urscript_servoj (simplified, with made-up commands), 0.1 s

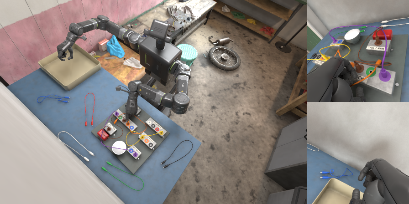R joints 80 87 -50 104 88 -50 20, 535 -433 188, 37 21 -90, 92 0 38, 11, tips 18 29 106, 17 65 108, 6 43 74, -10 40 66, -22 39 60. L joints 114 30 -102 115 65 -95 131, 514 107 60, 14 -15 -98, -73 -69 0, 11, tips 17 -29 107, 17 -66 107, 6 -44 74, -10 -40 66, -22 -39 59. Torso joints 186. Base. Camera 897 472 1103, -48 -23 -85, -62 78 13
right: servoj([1.3938, 1.5265, -0.8807, 1.8122, 1.5272, -0.8670, 0.3480])
right: rq_move(227)
right: set_thumb([0.018, 0.029, 0.106])
right: set_index([0.017, 0.065, 0.108])
right: set_middle([0.006, 0.043, 0.074])
right: set_ring([-0.010, 0.040, 0.066])
right: set_little([-0.022, 0.039, 0.060])
left: servoj([1.9976, 0.5285, -1.7726, 2.0018, 1.1268, -1.6636, 2.2845])
left: rq_move(226)
left: set_thumb([0.017, -0.029, 0.107])
left: set_index([0.017, -0.066, 0.107])
left: set_middle([0.006, -0.044, 0.074])
left: set_ring([-0.010, -0.040, 0.066])
left: set_little([-0.022, -0.039, 0.059])
set_torso([0.186])
set_base([0.000, 0.000, 0.0000])

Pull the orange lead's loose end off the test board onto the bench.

right: set_middle([0.006, 0.044, 0.073])
right: set_little([-0.021, 0.039, 0.059])
left: servoj([1.9977, 0.5287, -1.7724, 2.0009, 1.1272, -1.6633, 2.2838])
left: rq_move(237)
left: set_thumb([0.017, -0.032, 0.107])
left: set_index([0.017, -0.062, 0.108])
left: set_ring([-0.010, -0.040, 0.065])
